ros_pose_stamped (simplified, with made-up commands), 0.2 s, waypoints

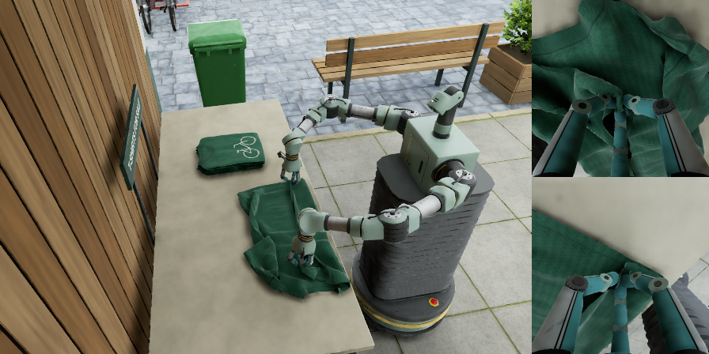R 581 -234 829, 0 0 -100, -100 -1 0, 0, tips 0 -10 143, 4 4 141, -7 4 142. L 655 259 847, 14 0 -99, 97 20 14, 2, tips 0 11 144, 7 -4 143, -7 -4 143. Base. Camera 886 1187 2117, -9 -75 -65, -99 16 -4
right_pose: {position: {x: 0.5811, y: -0.2340, z: 0.8286}, orientation: {x: -0.711, y: 0.704, z: -0.002, w: 0.001}}
right_gripper: {position: 0.0000}
right_thumb: {thumb_x: 0.0000, thumb_y: -0.0104, thumb_z: 0.1431}
right_index: {index_x: 0.0040, index_y: 0.0044, index_z: 0.1411}
right_middle: {middle_x: -0.0066, middle_y: 0.0038, middle_z: 0.1417}
left_pose: {position: {x: 0.6551, y: 0.2594, z: 0.8469}, orientation: {x: 0.632, y: 0.772, z: 0.044, w: 0.054}}
left_gripper: {position: 0.0020}
left_thumb: {thumb_x: 0.0000, thumb_y: 0.0107, thumb_z: 0.1436}
left_index: {index_x: 0.0069, index_y: -0.0039, index_z: 0.1425}
left_middle: {middle_x: -0.0074, middle_y: -0.0039, middle_z: 0.1427}
base: {forward: 0.0000, left: 0.0000, turn_left: 0.000}

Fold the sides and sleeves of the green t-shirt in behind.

right_pose: {position: {x: 0.5789, y: -0.2338, z: 0.8307}, orientation: {x: -0.711, y: 0.704, z: -0.002, w: 0.001}}
right_gripper: {position: 0.0144}
right_thumb: {thumb_x: 0.0000, thumb_y: 0.0084, thumb_z: 0.1317}
right_index: {index_x: -0.0160, index_y: -0.0095, index_z: 0.1231}
right_middle: {middle_x: 0.0163, middle_y: -0.0091, middle_z: 0.1235}
left_pose: {position: {x: 0.6486, y: 0.2583, z: 0.8523}, orientation: {x: 0.632, y: 0.772, z: 0.044, w: 0.054}}
left_gripper: {position: 0.0165}
left_thumb: {thumb_x: 0.0000, thumb_y: -0.0091, thumb_z: 0.1314}
left_index: {index_x: -0.0179, index_y: 0.0100, index_z: 0.1225}
left_middle: {middle_x: 0.0175, middle_y: 0.0099, middle_z: 0.1227}
